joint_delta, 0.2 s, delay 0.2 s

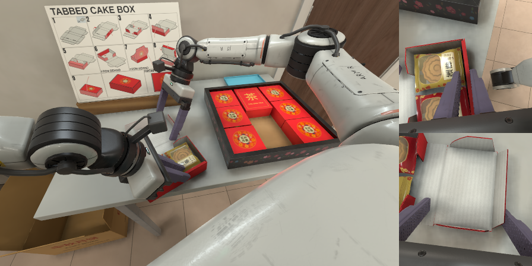R joints 95 40 -101 79 -58 70 -58, 527 -136 21, -7 48 -87, 100 1 -7, 128. L joints 110 17 -108 120 -84 41 12, 317 -98 43, 0 -50 -87, -100 -1 0, 18. Torso joints 238. Base. Head -32 48. Camera 137 -41 405, 57 -35 -74, -53 -85 0

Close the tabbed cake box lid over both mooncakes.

R498503500504501501500500 L505515501515501503500499 B500500500 E501500
